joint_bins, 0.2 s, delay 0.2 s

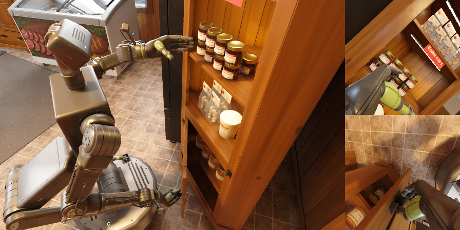R joints -36 0 6 101 19 -22 145, 301 -257 371, 97 18 -17, -13 -22 -97, 13, tips 15 32 124, 21 60 125, 4 59 125, -12 55 122, -28 56 109. L joints 90 17 -58 133 15 -88 150, 398 -81 1082, 41 -91 3, -90 -41 -17, 96, tips 15 12 123, 21 -106 124, 4 -106 125, -13 -107 122, -28 -104 102. Torso joints 154. Camera 51 -708 1429, 32 65 -69, 89 -45 -1

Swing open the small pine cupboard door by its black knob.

113 116 119 127 130 148 125 28 128 128 128 128 128 128 128 128 128 128 128 128 128 128 128 128 128 128 128 128 128 128 255 128 128 128 128 128 128 128 128 128 128 128 128 128 128 128 128
